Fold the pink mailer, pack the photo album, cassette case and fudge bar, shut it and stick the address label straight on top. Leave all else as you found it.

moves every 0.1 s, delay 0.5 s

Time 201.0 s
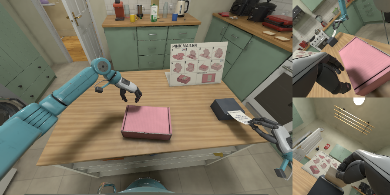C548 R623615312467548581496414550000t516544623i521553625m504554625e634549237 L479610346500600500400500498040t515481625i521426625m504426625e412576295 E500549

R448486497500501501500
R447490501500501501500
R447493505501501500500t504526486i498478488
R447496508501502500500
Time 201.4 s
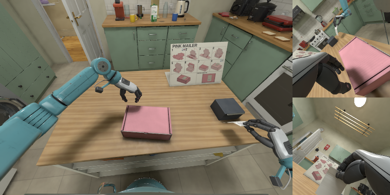C548 R606607307470548582497413550000t516544623i521553625m504554625e635541234 L479611346500600500400500498040t515481625i521426625m504426625e412576295 E500549

R448499510
R447500512500501500500
R447499512500502500500e484549519
R447500511
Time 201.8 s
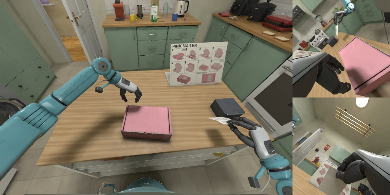C548 R584602307471549583499414550000t516544623i521553625m504554625e635542235 L479611346500600500400500498040t515481625i521426625m504426625e412576295 E500549

R447500511500501500500
R448500511500502500500
R448500511
R448502510500502499500e456543522
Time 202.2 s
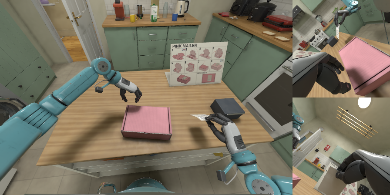C548 R562601311474548584500413550000t516544623i521553625m504553625e632560239 L479610346500600500400500498040t515481625i521426625m504426625e412576295 E500549

R447505509e451539521
R447508507500502500500e448535517
R450510505e449530512
R460514501499501500500e460521506
